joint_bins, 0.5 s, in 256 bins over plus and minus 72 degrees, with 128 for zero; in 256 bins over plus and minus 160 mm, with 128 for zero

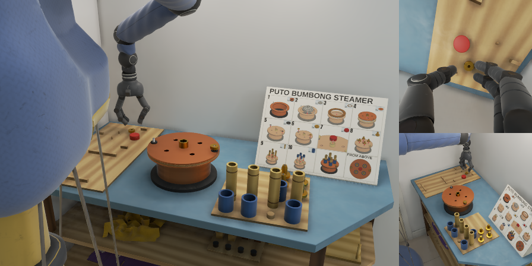R joints 79 8 -110 56 -67 2 46, 909 -15 74, -1 -1 -100, -7 100 -1, 38, tips 0 -31 176, 15 30 178, -15 29 178. Torso joints 903. Base. Camera -616 -450 696, 91 9 -40, 10 -100 0

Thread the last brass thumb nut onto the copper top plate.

126 124 127 119 129 131 123 63 128 128 128 128 128 128 128 128 128 128 128 128 128
